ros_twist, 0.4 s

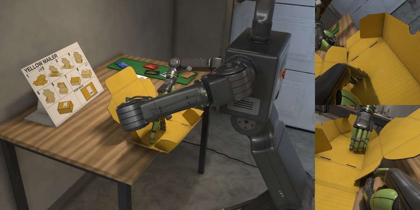R 453 -241 815, -29 24 -93, 23 96 18, 0, tips 33 78 94, 28 110 121, 6 40 64, -10 38 58, -22 38 54. L 386 31 815, 0 -3 -100, -2 100 -3, 96, tips 15 11 122, 21 -105 125, 4 -107 125, -13 -107 122, -28 -103 103. Base. Camera -176 1158 1655, 39 -78 -48, -89 -45 1

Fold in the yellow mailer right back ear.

right_twist: {linear: {x: -0.070, y: 0.062, z: 0.036}, angular: {x: 0.27, y: -0.37, z: -0.08}}
right_gripper: {position: 0.000}
right_thumb: {thumb_x: 0.000, thumb_y: 0.000, thumb_z: 0.000}
right_index: {index_x: 0.003, index_y: 0.000, index_z: -0.002}
right_middle: {middle_x: 0.000, middle_y: 0.000, middle_z: 0.000}
right_ring: {ring_x: 0.000, ring_y: 0.000, ring_z: 0.000}
right_little: {little_x: 0.000, little_y: 0.000, little_z: 0.000}
left_twist: {linear: {x: -0.001, y: -0.002, z: 0.000}, angular: {x: 0.00, y: 0.00, z: 0.00}}
left_gripper: {position: 0.086}
left_thumb: {thumb_x: 0.000, thumb_y: 0.000, thumb_z: 0.000}
left_index: {index_x: 0.000, index_y: 0.000, index_z: 0.000}
left_middle: {middle_x: 0.000, middle_y: 0.000, middle_z: 0.000}
left_ring: {ring_x: 0.000, ring_y: 0.000, ring_z: 0.000}
left_little: {little_x: 0.000, little_y: 0.000, little_z: 0.000}
cmd_vel: {linear: {x: 0.000, y: 0.000}, angular: {z: 0.000}}
